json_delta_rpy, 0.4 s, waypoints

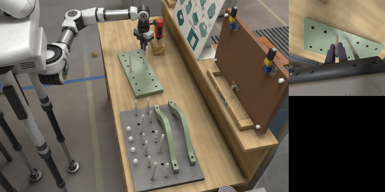R 720 298 144, 1 1 -100, 62 -78 0, 11. Camera 448 -966 1079, 15 68 -72, 98 -21 0

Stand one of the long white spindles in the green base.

{"arm": {"position": {"x": -0.2, "y": -0.2, "z": -1.0}, "rotation": {"roll": 0.0, "pitch": 0.2, "yaw": 0.0}, "grip": 0.22}}
